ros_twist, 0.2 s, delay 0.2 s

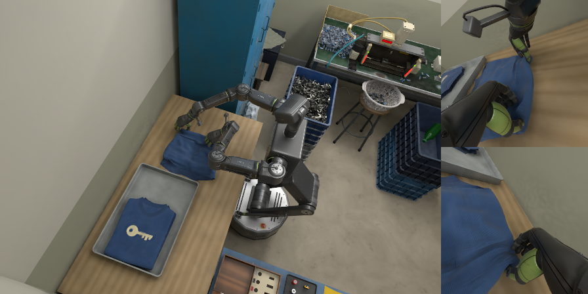R 657 -59 840, 0 0 -100, 84 54 0, 35, tips 15 22 124, 21 71 125, 4 72 125, -13 72 122, -27 74 109. L 452 -49 844, 7 -13 -99, -88 -47 -1, 35, tips 15 -22 124, 21 -71 125, 4 -72 125, -13 -72 121, -27 -74 109. Base. Camera 234 1026 2490, 8 -53 -84, -95 -28 9

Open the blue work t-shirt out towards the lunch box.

right_twist: {linear: {x: -0.005, y: -0.010, z: 0.128}, angular: {x: 0.00, y: 0.00, z: -0.28}}
right_gripper: {position: 0.034}
right_thumb: {thumb_x: 0.000, thumb_y: 0.000, thumb_z: 0.000}
right_index: {index_x: 0.000, index_y: 0.000, index_z: 0.000}
right_middle: {middle_x: 0.000, middle_y: 0.000, middle_z: 0.000}
right_ring: {ring_x: 0.000, ring_y: 0.000, ring_z: 0.000}
right_little: {little_x: 0.000, little_y: 0.000, little_z: 0.000}
left_twist: {linear: {x: -0.025, y: 0.014, z: 0.126}, angular: {x: 0.11, y: 0.05, z: -0.30}}
left_gripper: {position: 0.035}
left_thumb: {thumb_x: 0.000, thumb_y: 0.000, thumb_z: 0.000}
left_index: {index_x: 0.000, index_y: 0.000, index_z: 0.000}
left_middle: {middle_x: 0.000, middle_y: 0.000, middle_z: 0.000}
left_ring: {ring_x: 0.000, ring_y: 0.000, ring_z: 0.000}
left_little: {little_x: 0.000, little_y: 0.000, little_z: 0.000}
cmd_vel: {linear: {x: 0.000, y: 0.000}, angular: {z: 0.00}}
